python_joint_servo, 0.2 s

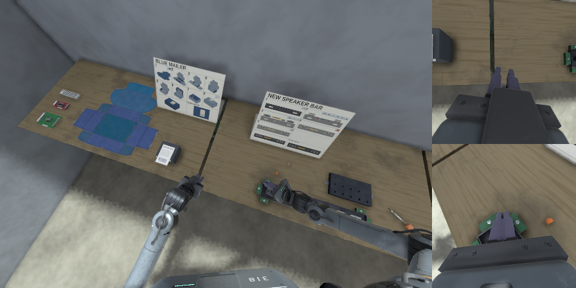R joints 4 62 -73 91 13 3 -136, 318 -298 49, 55 47 -69, 65 -76 0, 3. L joints -25 10 -23 118 -7 -57 -1, 351 70 173, 49 -31 -82, -53 -85 0, 16. Torso joints 637. Base. Head -4 68. Camera 217 -4 945, 37 -3 -93, -7 -100 0
right.servo_j([0.067, 1.084, -1.273, 1.588, 0.229, 0.056, -2.379])
right.gripper.move(0.003)
left.servo_j([-0.429, 0.177, -0.399, 2.068, -0.114, -0.995, -0.020])
left.gripper.move(0.016)
torso.move(0.637)
base.move(0.000, 0.000, 0.000)
head.move(-0.070, 1.185)

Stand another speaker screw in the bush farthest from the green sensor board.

right.servo_j([0.196, 1.077, -1.286, 1.503, 0.054, 0.181, -2.429])
right.gripper.move(0.000)
left.servo_j([-0.428, 0.176, -0.398, 2.067, -0.116, -0.996, -0.019])
